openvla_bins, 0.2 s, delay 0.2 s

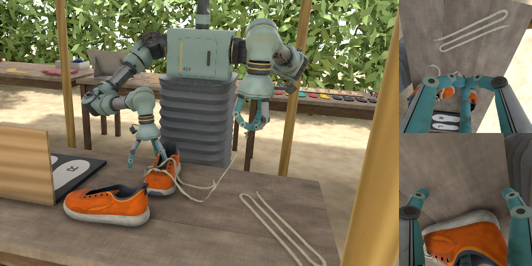R -185 107 1251, 8 97 22, 93 -16 33, 142, tips 0 -82 146, 71 41 146, -72 41 147. L 143 -11 879, -5 95 32, 46 31 -83, 0, tips 0 6 134, 7 -5 135, -6 -4 135. Base. Camera 535, 5 -95 -32

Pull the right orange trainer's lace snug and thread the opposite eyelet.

128 128 128 128 128 128 255 128 128 128 128 128 128 128 128 128 149 115 120 127 150 135 0 128 128 128 128 128 128 128 128 128 128 128 128
